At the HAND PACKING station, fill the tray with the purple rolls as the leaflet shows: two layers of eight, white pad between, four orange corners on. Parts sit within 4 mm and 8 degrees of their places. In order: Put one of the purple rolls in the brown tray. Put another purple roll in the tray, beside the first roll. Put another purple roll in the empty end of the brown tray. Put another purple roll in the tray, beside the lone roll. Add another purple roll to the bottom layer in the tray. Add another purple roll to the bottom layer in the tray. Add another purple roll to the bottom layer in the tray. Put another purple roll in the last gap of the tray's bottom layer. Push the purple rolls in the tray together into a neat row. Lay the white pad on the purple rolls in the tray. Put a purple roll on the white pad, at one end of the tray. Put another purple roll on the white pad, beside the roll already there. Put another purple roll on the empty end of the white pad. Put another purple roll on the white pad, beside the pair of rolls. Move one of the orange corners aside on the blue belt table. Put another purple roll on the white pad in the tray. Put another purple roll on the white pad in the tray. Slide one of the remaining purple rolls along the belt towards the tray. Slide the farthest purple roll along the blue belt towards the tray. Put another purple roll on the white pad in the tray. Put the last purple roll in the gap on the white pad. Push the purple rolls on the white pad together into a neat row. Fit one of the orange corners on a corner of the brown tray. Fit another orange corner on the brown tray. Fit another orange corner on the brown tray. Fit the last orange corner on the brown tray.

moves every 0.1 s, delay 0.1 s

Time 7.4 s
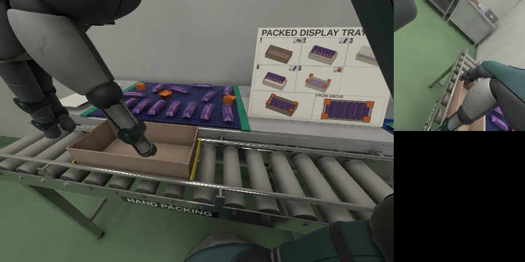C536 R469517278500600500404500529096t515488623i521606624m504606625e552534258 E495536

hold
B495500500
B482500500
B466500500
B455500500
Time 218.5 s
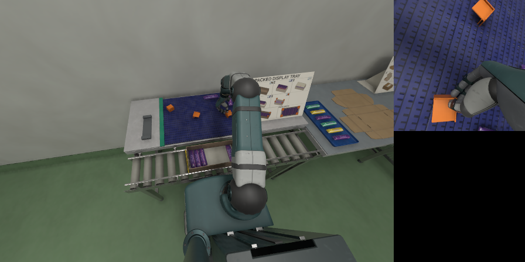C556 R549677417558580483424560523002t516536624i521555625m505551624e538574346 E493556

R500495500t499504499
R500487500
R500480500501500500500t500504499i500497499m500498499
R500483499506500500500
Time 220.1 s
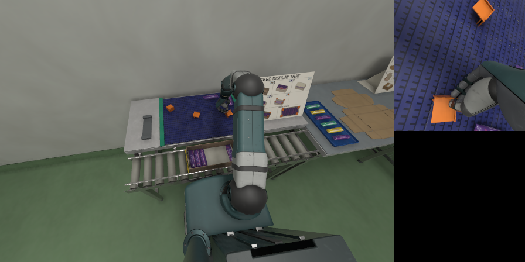C556 R549676417558581491424558529000t515537624i521555625m505551624e538568343 E493556

Rt500497500i500503500m500504500
Rt500495500i500506500m500506500
Rt500493500i500507500m500510501
Rt500496500m500509501
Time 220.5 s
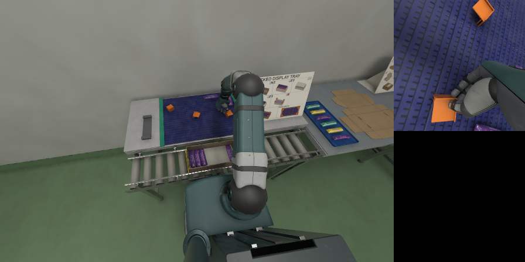C556 R549676417558581491424558529006t515535624i521557625m505554624e538568343 E493556

hold
hold
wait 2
R500499500
R500497500
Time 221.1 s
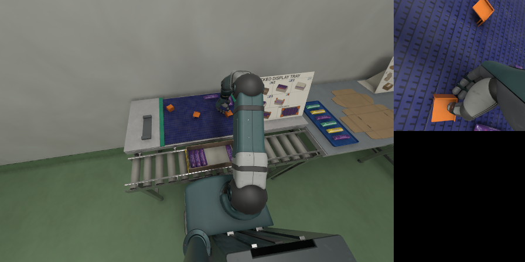C556 R549676417558581491424558529017t515530624i521563625m505563625e538568343 E493556

R500489500
R500479500500501500500
R501473501496507501500
R503474503492512501500
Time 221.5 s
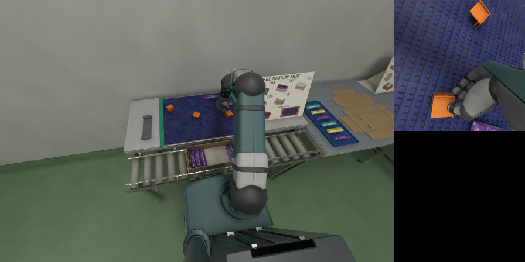C556 R549672417558581490424558529017t515530624i521563625m505563625e538566341 E493556

R503490504493510501500
R502505502495506500500
R501507500497503500500
hold
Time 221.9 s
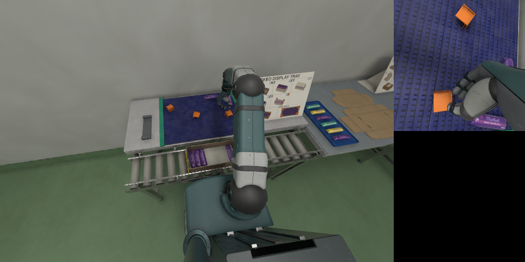C556 R549666417555580475428560534017t515531624i521563625m505563625e539570344 E493556

R500501500
hold
R500502500
R500511501501501500500
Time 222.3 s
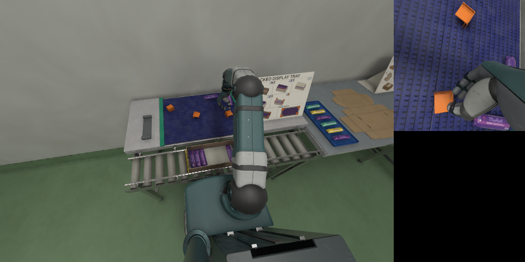C556 R550667418554580474428560534017t515531624i521563625m505563625e539571344 E493556

R500521501501503500500
R500523501500502500500
R500520501
R500511500
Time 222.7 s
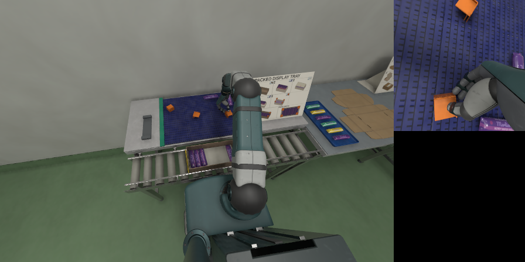C556 R549675418554580473429560536017t515531624i521563625m505563625e539575346 E493556

hold
hold
hold
Rt500504500i500497500m500495500
hold
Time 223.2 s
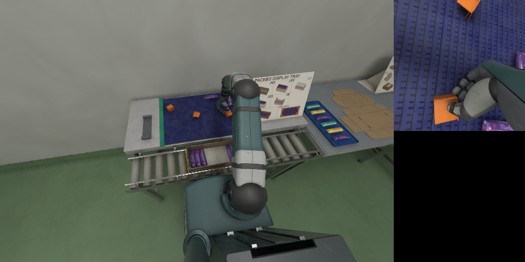C556 R549677418554580473429560536017t515531624i521563625m505563625e539576347 E493556

R500499501
Rt500499500i500496500m500495500
Rm500495500
Ri500496500
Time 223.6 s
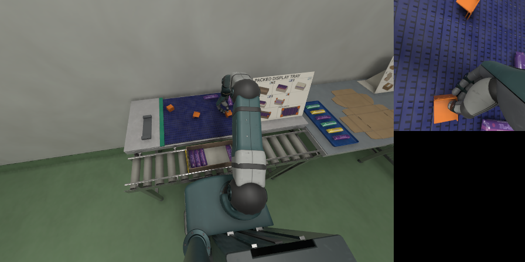C556 R549677418554580473429560536010t515533624i521560625m505558625e539576347 E493556

Ri500496500m500495500
Ri500496500
Ri500496500
Ri500496500
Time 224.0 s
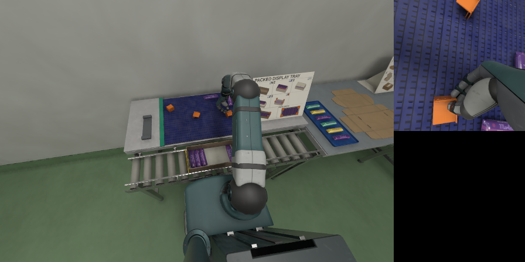C556 R549677418554580473429560536006t515532624i521555625m505552625e539576347 E493556

Rt500503499i500499499m500499499
Rt501508499i500497499m500497499
Rt501512497i499495497m500496498
Rt501510498
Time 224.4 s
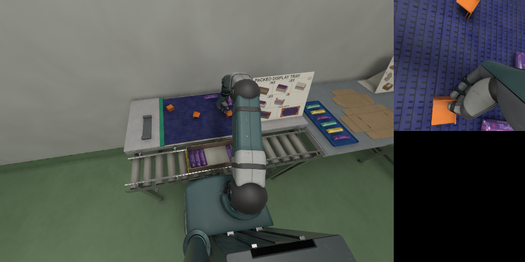C556 R549677418554580473429560536003t515533624i521552625m505550625e539576347 E493556

Ri499494498m500496499
hold
hold
Rt500509497m500497498
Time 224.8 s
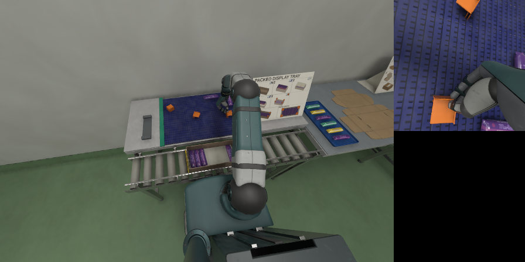C556 R549677418554580473429560536000t515535624i520551625m504549625e539576347 E493556

hold
hold
hold
R500500500
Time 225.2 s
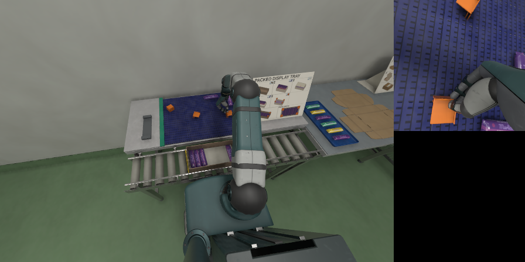C556 R549677418554580473429560536000t515535624i520551625m504548625e539576347 E493556

R500499500
R500497500
R500494500
R500487500
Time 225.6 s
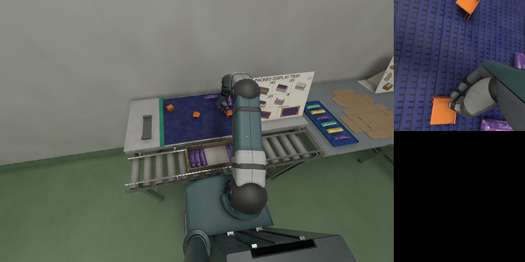C556 R549676418554580473429560536000t515536624i520551625m504548624e539576347 E493556

R500481499501500500500
R500483500506500500500
R500490500510500500500
R500505500507500500500
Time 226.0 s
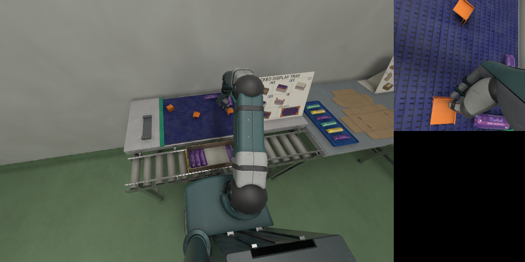C556 R549669418554581478429558540000t515536624i520551625m504548624e539570344 E493556

R500517500
R500519501
R500513501
R500505500501500500500
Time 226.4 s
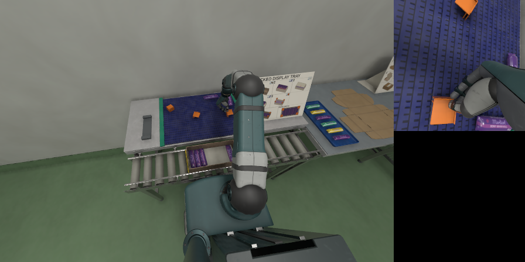C556 R549676418554582481429557542000t515536624i520551625m504548624e539570343 E493556

hold
hold
Rt499507498i500496498m500498499
Rt500502500i500499500m500499500
Rt500499500i500501500m500501500
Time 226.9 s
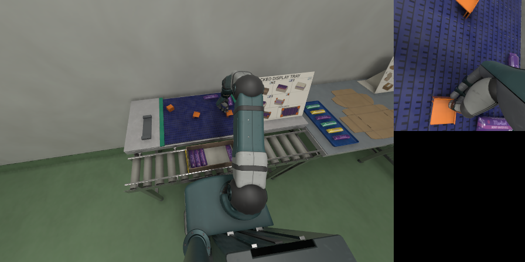C556 R549676418554582482429556542000t515536624i520551625m504548624e539570344 E493556

Rt500497500i500503500m500503500
Rt500495500i500505500m500506500
Rt500491500i500512500m500516500
Rt500494500i500510500m500513500
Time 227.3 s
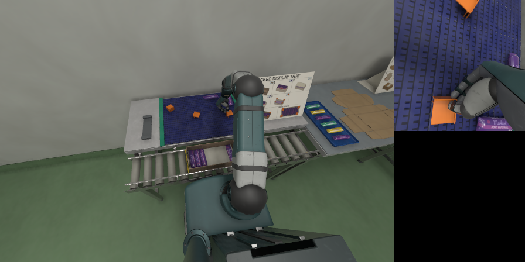C556 R549676418554582482429556542004t515533624i521554625m504551624e539570344 E493556

Rt501500500i500506500
Rm500502501
hold
hold
hold
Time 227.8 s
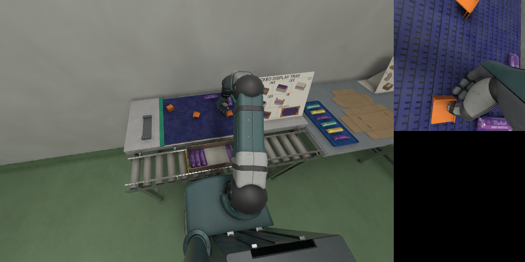C556 R549676418554582482429556542018t516530624i521563625m504563625e539570344 E493556

R500498500
R500489500
R501479500499501500500
R502473501495506501500
R503474502492511501500
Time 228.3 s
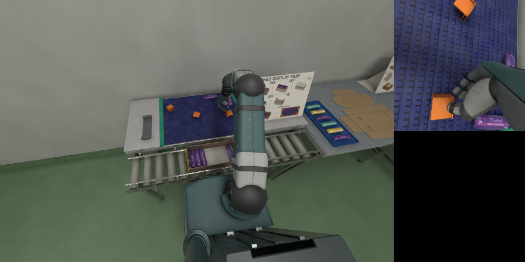C556 R549672418554582481429557542018t516530624i521563625m504563625e539568343 E493556

R503490502493511501500
R502505501495507500500
R501507501
R500503501499501500500
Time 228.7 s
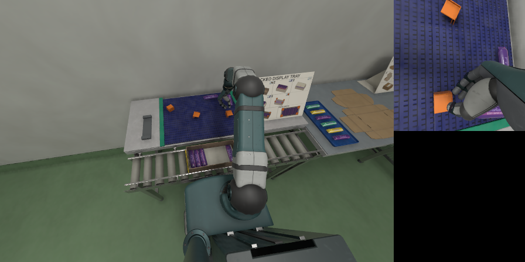C556 R550666419549580466435560546018t516530624i521563625m504563625e540572345 E493556

hold
hold
R501511500
R501522501501501500500
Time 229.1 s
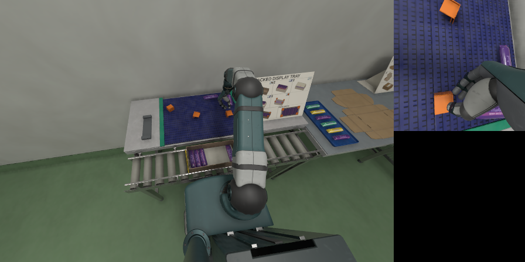C556 R550667419549580465435560546018t516530624i521563625m504563625e540573345 E493556

R501524501
R500519500500501500500
R500510500
hold
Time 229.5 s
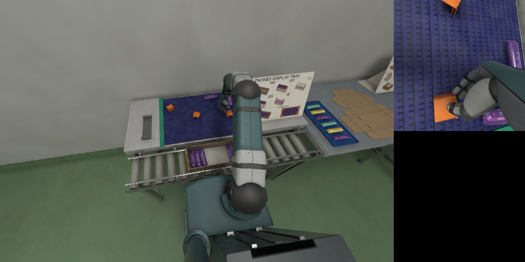C556 R551676419548580464436560547018t516530624i521563625m504563625e540578348 E493556

hold
hold
Rt500504501i501497501m500495500
hold
Rt499504500i500496500m500495500
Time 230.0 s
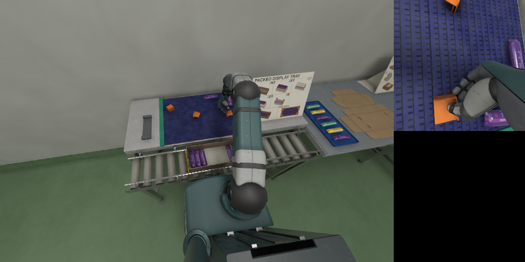C556 R551677419548580464436560548016t516531624i521563625m504562625e540578348 E493556

Rt499501500i500494500m500494500
Ri500494500m500495500
Ri500499500m500494500
Rt500504499i500498499m500499499
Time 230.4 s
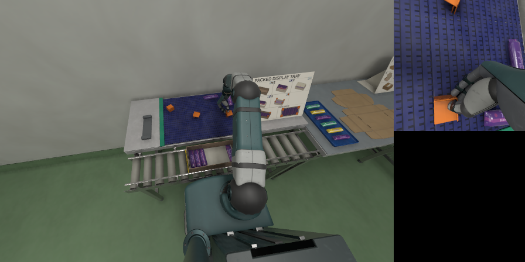C556 R551677419548580464436560548008t515533625i521557626m504555626e540578348 E493556

Rt501508498i499496498m500499499
Rt501507498m500501499
Rm501500500
Rt501505499m500499500
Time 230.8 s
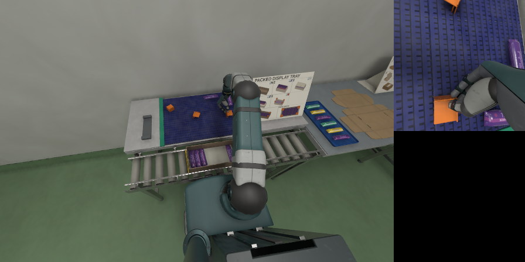C556 R551677419548580464436560548003t515536624i521555625m504553625e540578348 E493556

Rt501506499i500496499
hold
Rt500506498m500499499
hold
R500500500
R500498500
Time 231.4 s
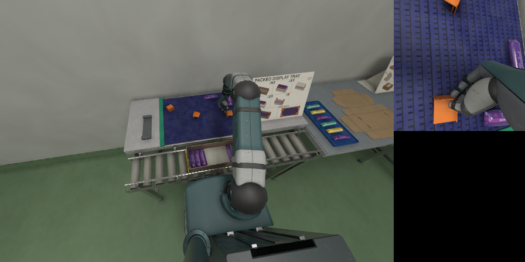C556 R551677419548580464436560548002t515536624i521554625m504553624e540578348 E493556

R500496500
R500491500
R500483500
R500481500503500500500t501506498i500496498m500498499
